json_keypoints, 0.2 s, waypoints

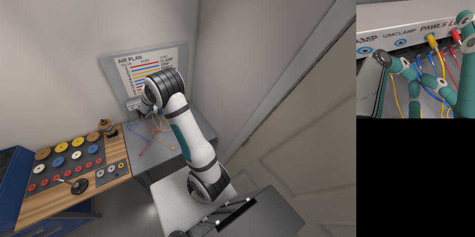R 726 6 195, 68 -40 -61, -73 -45 -52, 11, tips 0 -11 129, 89 -29 145, 10 11 132, -10 11 132, -89 -29 145. Base. Camera 12 153 880, 57 -29 -77, -45 -89 0
{"arm": {"points": [643.8, 53.5, 269.1, 736.7, 12.7, 203.2, 714.4, -1.0, 187.3], "thumb": [0.0, -10.7, 128.6], "index": [89.2, -29.3, 144.7], "middle": [10.0, 10.6, 131.8], "ring": [-10.3, 10.6, 131.6], "little": [-89.1, -29.4, 145.2]}, "base": [0.0, 0.0, 0.000]}

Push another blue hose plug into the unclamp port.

{"arm": {"points": [645.5, 52.8, 268.7, 734.8, 9.9, 200.2, 720.2, 0.9, 189.8], "thumb": [0.0, -11.1, 129.0], "index": [89.2, -29.4, 144.7], "middle": [6.2, 8.9, 129.4], "ring": [-6.5, 9.1, 129.4], "little": [-89.4, -29.3, 145.1]}, "base": [-0.1, 0.0, 0.000]}
